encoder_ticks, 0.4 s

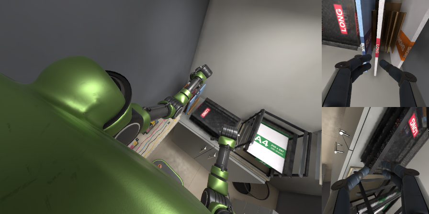R joints -19 9 95 -19 -108 -17, 573 -103 178, 56 7 -83, 65 59 49, 28, tips 0 -23 146, 12 22 146, -12 22 147. L joints 2 42 61 -35 -85 -85, 775 299 288, 33 -8 -94, -3 99 -10, 17, tips 0 17 145, 12 -17 146, -12 -16 146. Torso joints 781. Base. Camera 86 49 974, 39 38 -84, 70 -72 0
1830,2145,3124,1832,823,1851,28,0,-23,146,12,22,146,-12,22,147,2075,2522,2743,1655,1079,1076,17,0,17,145,12,-17,146,-12,-16,146,781,0,0,2048

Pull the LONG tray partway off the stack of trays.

1674,2296,2926,1961,826,2285,28,0,-24,145,12,23,146,-12,22,147,2076,2522,2743,1656,1080,1076,16,0,17,145,12,-17,146,-12,-16,146,781,0,0,2048
